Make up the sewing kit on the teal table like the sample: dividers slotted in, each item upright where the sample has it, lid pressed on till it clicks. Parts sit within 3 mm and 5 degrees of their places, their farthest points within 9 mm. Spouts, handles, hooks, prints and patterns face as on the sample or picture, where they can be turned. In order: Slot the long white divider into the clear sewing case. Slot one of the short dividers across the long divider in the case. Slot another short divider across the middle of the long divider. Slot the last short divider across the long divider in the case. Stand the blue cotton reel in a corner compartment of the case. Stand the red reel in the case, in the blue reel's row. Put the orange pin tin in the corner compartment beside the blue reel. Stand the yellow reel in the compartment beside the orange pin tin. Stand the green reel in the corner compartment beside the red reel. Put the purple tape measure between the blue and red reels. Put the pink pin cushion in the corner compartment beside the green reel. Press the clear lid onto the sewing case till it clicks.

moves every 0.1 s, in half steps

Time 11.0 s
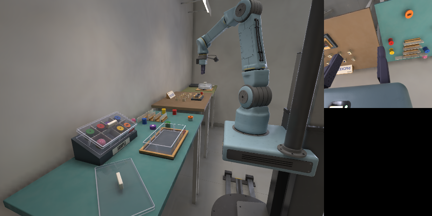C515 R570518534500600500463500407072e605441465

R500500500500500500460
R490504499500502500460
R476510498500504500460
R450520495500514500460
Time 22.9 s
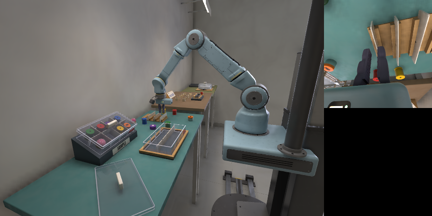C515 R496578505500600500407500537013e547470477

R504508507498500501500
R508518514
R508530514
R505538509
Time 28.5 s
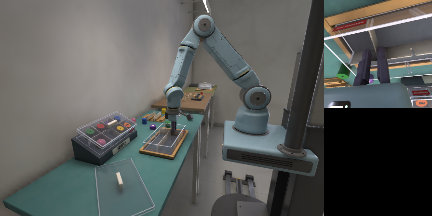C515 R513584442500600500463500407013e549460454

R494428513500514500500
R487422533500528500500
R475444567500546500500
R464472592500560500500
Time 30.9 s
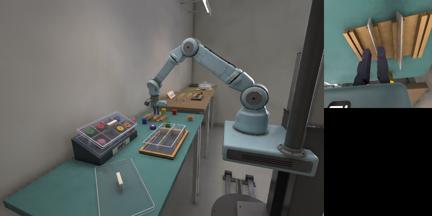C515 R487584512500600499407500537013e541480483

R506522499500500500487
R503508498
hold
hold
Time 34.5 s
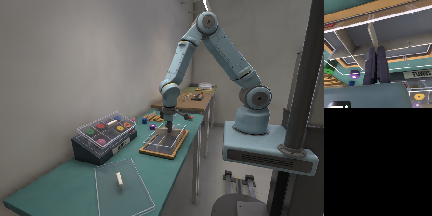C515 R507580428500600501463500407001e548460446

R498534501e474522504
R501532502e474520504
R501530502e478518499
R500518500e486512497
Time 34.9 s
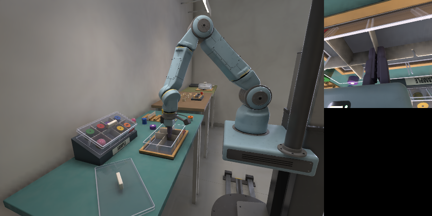C515 R507586428499600501463500407002e544464446

R500508500e495506499
Re495504499
hold
R500500500
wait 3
R500500500500500500510
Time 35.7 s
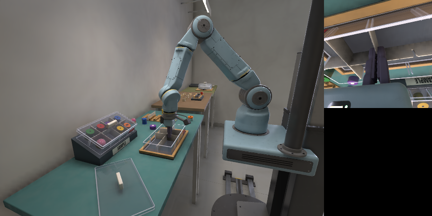C515 R507586428500600501463500407001e543464446

R500500500500500500507
hold
hold
hold
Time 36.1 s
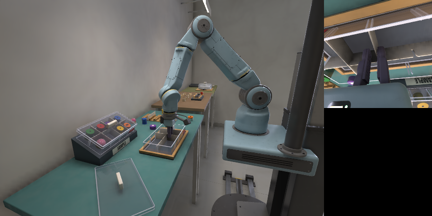C515 R507586428500600501463500407013e543464446

R500488500
R500470500
R497444507500506500500
R493424516500514500500
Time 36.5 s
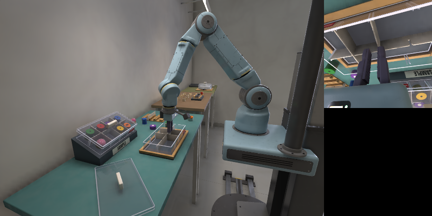C515 R507577429500600501460501408013e548460448

R484430543500526500500
R473456575500540500500
R465480596499550498500
R464494599499550498500
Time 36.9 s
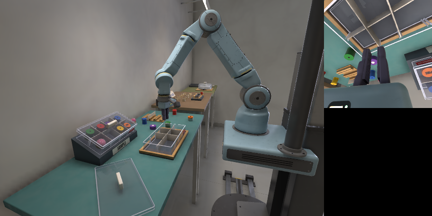C515 R501568445500600500434501425013e554456454

R464500599500550500500
R463500602501552502500
R465500601501552502500
R462500600500550500500
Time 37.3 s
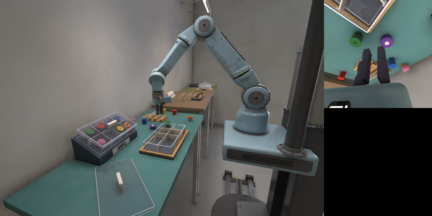C515 R493568467500600500411500455013e552460462

R464502599500550500500e482528544
R465500601501550502500
R465500601500550500500
R463500597500550500500
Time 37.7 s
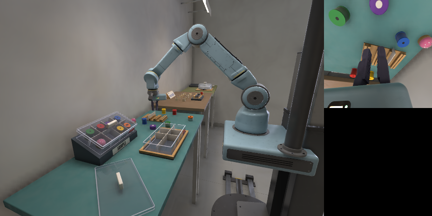C515 R484568489501600500400501492013e547466471

R464502599500550500500
R466504598501550502500
R467520592499548503500
R472538580498544501500
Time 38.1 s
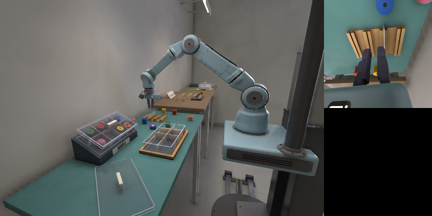C515 R477571509500600499404500529013e541476478

R480544552500528500500
R491540520501512502500
R498524501501502502500
hold
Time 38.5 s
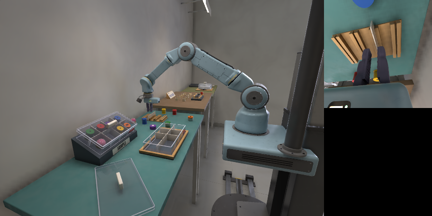C515 R475578514500600499407500537013e537484482

hold
hold
hold
R504508507
R508520514
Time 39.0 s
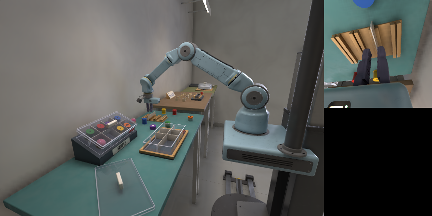C515 R475579514500600500407500537013e537484482

R508532516
R506538510
R506534506
R507522500500500500487
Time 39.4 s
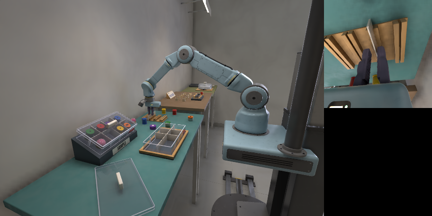C515 R477586516500600499407500537013e536488485

R503508498
hold
hold
hold
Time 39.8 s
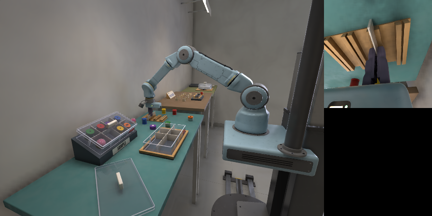C515 R477587516500600499407500537002e536488485

hold
hold
R500488500
R500472500
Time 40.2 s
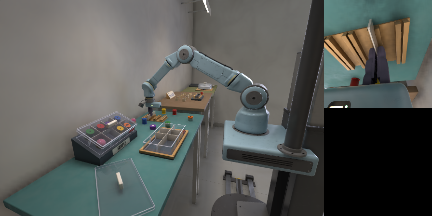C515 R477585516500600499407500537001e536488485

R503446493502494499500
R505430481502486499500
R511436449500472500500e530446477
R518456421499462498500
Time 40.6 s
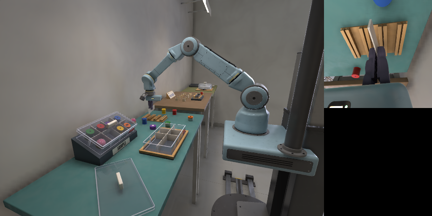C515 R479572508500600500403500522001e541478481

R522476405499458498500
R520490399500456500500
R522498398500454500500
R523500399500456500500
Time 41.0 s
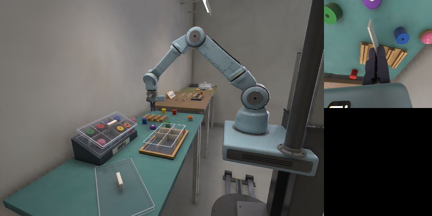C515 R484570487500600500401500489001e545469472

R522500398499456498500
R522500398499456498500
R522502398500456500500
R522500398500456500500
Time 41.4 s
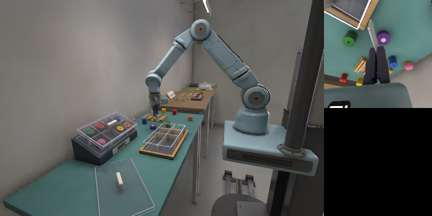C515 R490571464500600500410500457001e548463463

R523500399500456500500
R522500398500456500500e506486468
R522500398499458498500
R522500398499456498500
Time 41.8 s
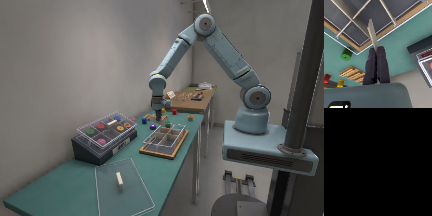C515 R495570442500600500429500430001e549460455

R524500397500456500500
R522500398498456501500
R523506402498458501500
R521510410500462500500
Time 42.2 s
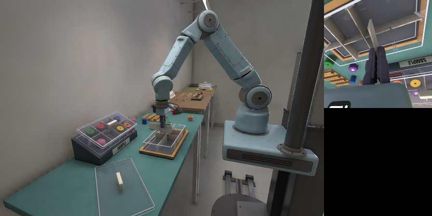C515 R500571421500600500455500411001e549459446

R514514435500474500500
R507518465499488498500
R503512486
hold
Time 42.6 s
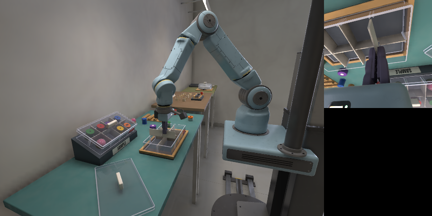C515 R502574413501600500463500407001e547461441

R500500500
hold
hold
hold
R501510502501500502500
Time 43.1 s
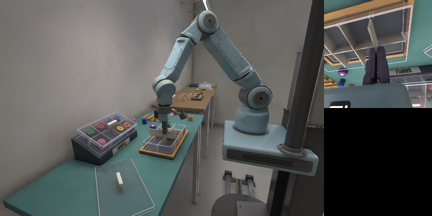C515 R502574413501600500463500407001e547461441

R499522503
R498528501
R500530500
R500532500
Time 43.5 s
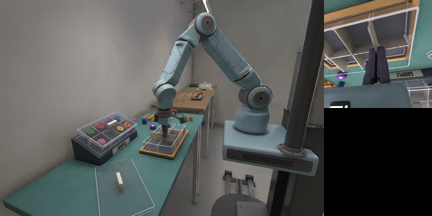C515 R502579414500600500463500407001e544463440

R500536500
R500534500
R500528500
R500518500
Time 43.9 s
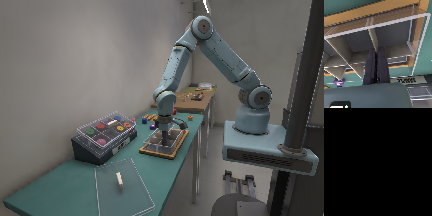C515 R502586414500600500463500407001e540467438

R500508500
hold
hold
R500500500
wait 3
R500500500500500500510
R500500500500500500507
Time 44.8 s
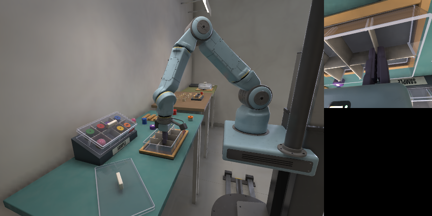C515 R502586414500600500463500407002e540467438

hold
hold
R500494500
R500478500
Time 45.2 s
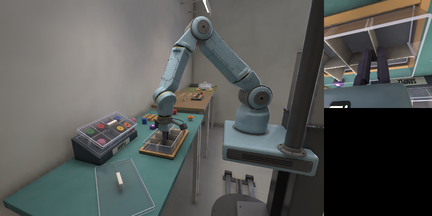C515 R502585414500600500463500407013e540467438

R498456504
R492432514
R483424534500500500531
R472448566
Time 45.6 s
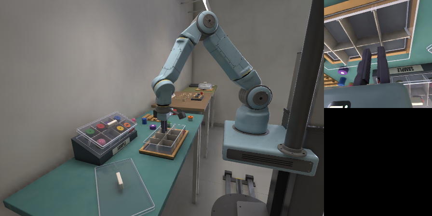C515 R500572417499600500463500407013e548460443

R462476591
R456492601
R456498601
R455502600
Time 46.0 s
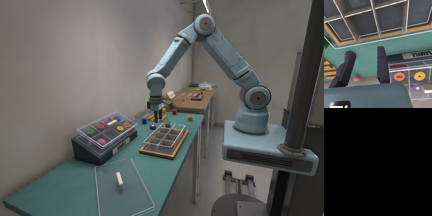C515 R491569438500600500463500407044e547461455

R456502601
R456500601
R458500600
R455500600
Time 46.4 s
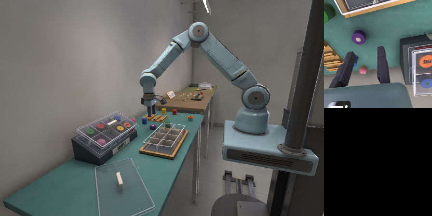C515 R481569460500600500463500407044e544467466

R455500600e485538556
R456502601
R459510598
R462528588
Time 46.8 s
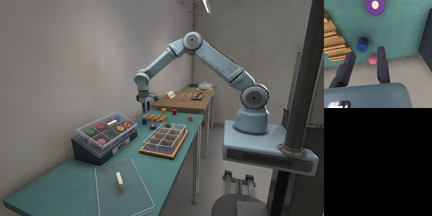C515 R471570481500600500463500407044e541476477

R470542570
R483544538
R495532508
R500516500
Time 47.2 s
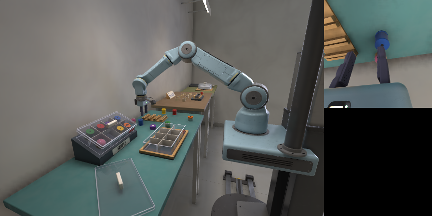C515 R467578491500600500463500407044e536485482

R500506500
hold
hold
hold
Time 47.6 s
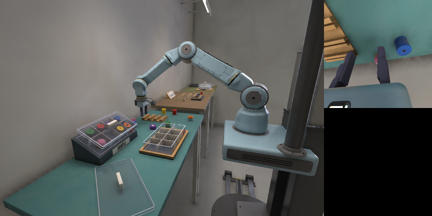C515 R467579491499600500463500407044e536485482

hold
R491488494
R481480484
R461484463
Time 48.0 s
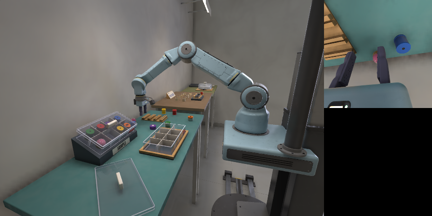C515 R465576489499600500463500407044e536485481

R446498449499500498500
R452512456
R474520476
R491514494
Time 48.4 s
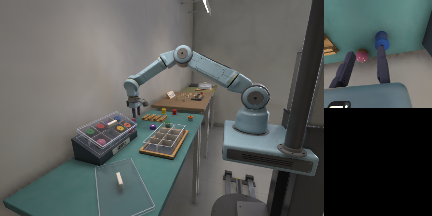C515 R456578481500600499463500407044e529491475

R496506498
hold
hold
R490508492
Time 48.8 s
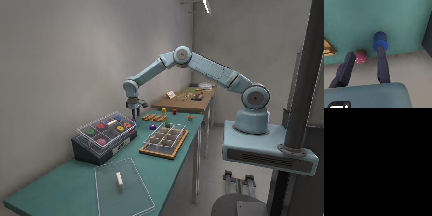C515 R455579480500600499463500407044e528491475

R480518482
R478534478
R481542484
R489538493
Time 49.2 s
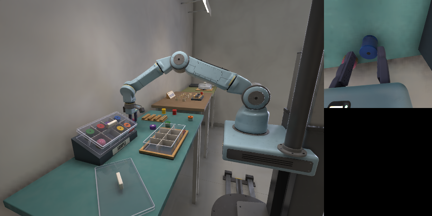C515 R451586476500600499463500407044e524498473

R497526502
R502510503
hold
R500500500
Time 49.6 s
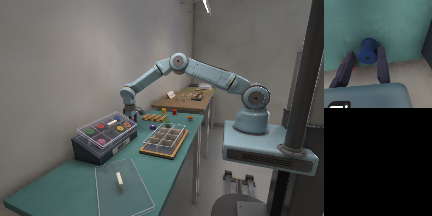C515 R451588477500600499463499407044e523500473

R500500500500500500486
hold
hold
hold
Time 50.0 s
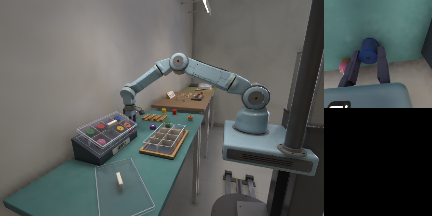C515 R451589477500600499463499407032e523500473

R500500500500500500496
hold
R500498500
R500486500
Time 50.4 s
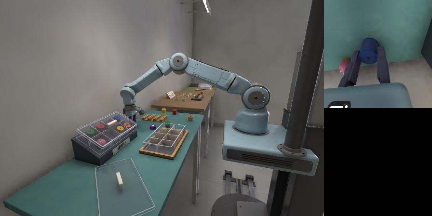C515 R451588477500600499463499407031e523500473

R503468501500498500500
R513442494500490500500
R527424486500480500500
R550432474500474500500e547424504
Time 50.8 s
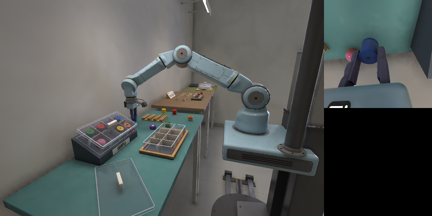C515 R455575475500600500473500404031e528491472

R573454463500472500500e557420505
R588476456500470500500
R592490451500468500500
R592498451499468498500
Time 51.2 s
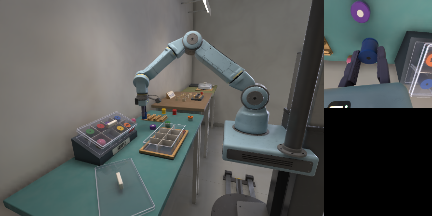C515 R474571465499600500496500400031e540474473

R592500451499468498500
R593500453500468500500
R591502454500470500500
R589506453499470498500
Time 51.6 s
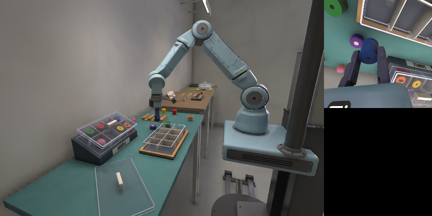C515 R495571455499600500519500402031e550463470

R582510457499472498500
R560514471500482500500
R534516482500492500500
R514512492
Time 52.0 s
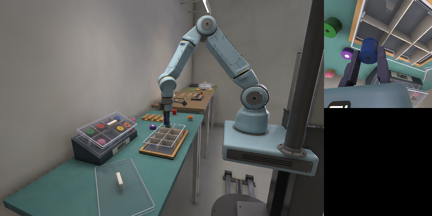C515 R506574450500600499530500405031e555459466

hold
hold
R498500501
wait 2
R498514501e488510507
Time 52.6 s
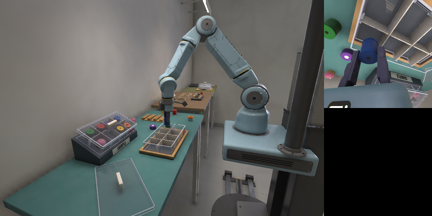C515 R506574450500600499530500405031e554459466

R499530503502498499500e477518509
R499544503e469524503
R500550500500500500500
R500540500
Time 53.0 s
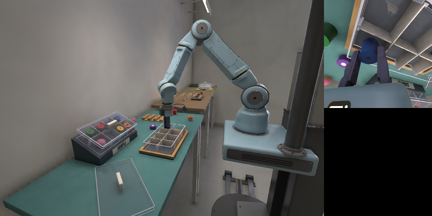C515 R506583450500600500531500405031e548464467

R500524500500500500510
R500510500500500500503
hold
R500500500
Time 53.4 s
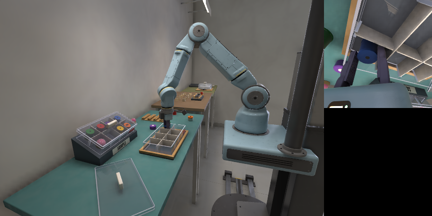C515 R506586450501600500531500405034e546466467

hold
hold
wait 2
R500482500
R500460500
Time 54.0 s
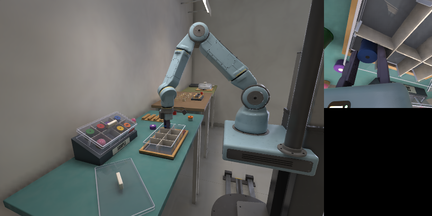C515 R506585450501600500531500405034e547465467

R503434512
R507420531500500500509
R515440563
R519468594
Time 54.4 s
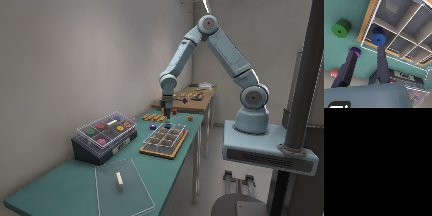C515 R507570457500600500531500405043e559457471

R522490610
R525498611
R525500611
R523500612
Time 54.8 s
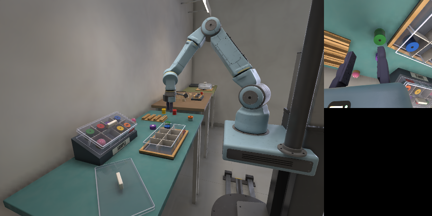C515 R512569481500600500531500405043e567458482

R523500612e534514556
R523502612
R524502609
R524500609
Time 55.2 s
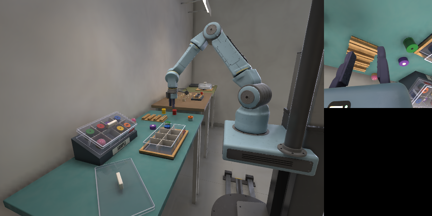C515 R517569505500600500531500405043e574461493

R523500612
R522504610
R522522601
R520538586
